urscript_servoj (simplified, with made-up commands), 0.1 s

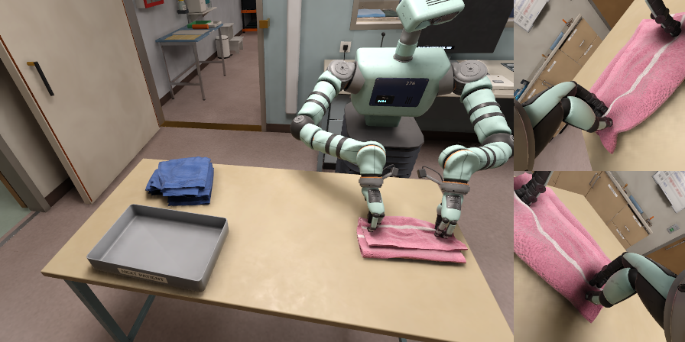R joints 72 41 -50 84 63 -83 72, 667 -126 21, 4 0 -100, 99 10 4, 12, tips 12 21 104, 18 41 105, 3 50 105. L joints 71 25 -41 78 56 -92 73, 667 53 23, 4 0 -100, -99 10 -4, 8, tips 13 -25 105, 18 -46 106, 4 -46 107. Torso joints 158. Base. Camera 1269 -323 653, -78 -18 -60, -19 98 -5
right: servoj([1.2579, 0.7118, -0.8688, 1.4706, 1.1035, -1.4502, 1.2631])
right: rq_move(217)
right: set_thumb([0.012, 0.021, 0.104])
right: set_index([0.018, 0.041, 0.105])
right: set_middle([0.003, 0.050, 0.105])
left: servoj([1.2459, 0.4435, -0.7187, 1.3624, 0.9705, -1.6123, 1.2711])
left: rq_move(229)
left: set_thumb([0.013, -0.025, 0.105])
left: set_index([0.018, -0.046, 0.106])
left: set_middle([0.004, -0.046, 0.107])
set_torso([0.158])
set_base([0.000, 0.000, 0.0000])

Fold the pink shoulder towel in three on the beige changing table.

right: servoj([1.2551, 0.7109, -0.8701, 1.4678, 1.1012, -1.4461, 1.2614])
right: rq_move(255)
right: set_thumb([0.017, 0.059, 0.086])
right: set_index([0.015, 0.018, 0.091])
right: set_middle([0.004, 0.036, 0.099])
left: servoj([1.2454, 0.4427, -0.7198, 1.3600, 0.9694, -1.6097, 1.2692])
left: rq_move(255)
left: set_thumb([0.013, -0.029, 0.104])
left: set_index([0.017, -0.039, 0.104])
left: set_middle([0.004, -0.045, 0.105])
